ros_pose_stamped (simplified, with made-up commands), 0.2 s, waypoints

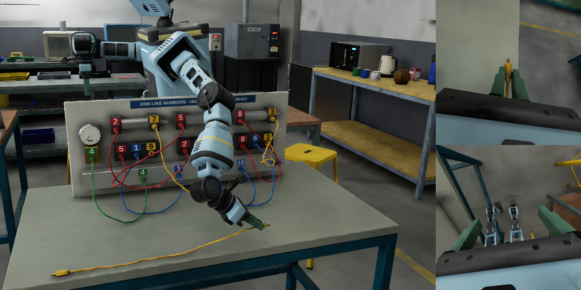R 351 -120 324, -1 0 -100, 0 -100 0, 110. L -85 795 60, -78 7 -62, 9 100 0, 13. Base. Camera 407 1833 671, -31 -90 -30, -95 32 1
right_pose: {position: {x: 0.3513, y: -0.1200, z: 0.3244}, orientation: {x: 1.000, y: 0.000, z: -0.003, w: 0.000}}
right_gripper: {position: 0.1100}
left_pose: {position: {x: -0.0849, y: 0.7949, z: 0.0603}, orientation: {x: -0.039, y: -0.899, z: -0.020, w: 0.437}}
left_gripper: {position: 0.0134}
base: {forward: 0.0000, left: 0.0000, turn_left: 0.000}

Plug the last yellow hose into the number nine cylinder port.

right_pose: {position: {x: 0.3456, y: -0.1199, z: 0.3263}, orientation: {x: 1.000, y: 0.001, z: 0.000, w: 0.000}}
left_pose: {position: {x: -0.0896, y: 0.7949, z: 0.0597}, orientation: {x: -0.039, y: -0.899, z: -0.022, w: 0.435}}
left_gripper: {position: 0.0000}
base: {forward: -0.0856, left: 0.0001, turn_left: -0.001}
